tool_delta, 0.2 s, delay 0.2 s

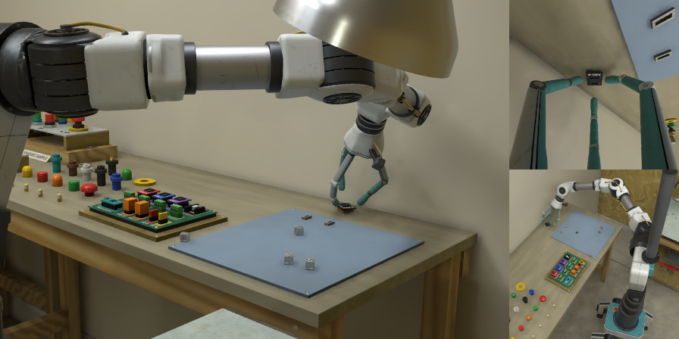R 214 389 1476, -13 87 48, -95 -25 19, 50, tips 0 -32 200, 27 16 200, -27 15 199. Base. Camera 418, 0 22 98, 100 -2 0

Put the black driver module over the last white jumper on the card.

R499501516500500500499t500499500i500500500m500500500 B500500500
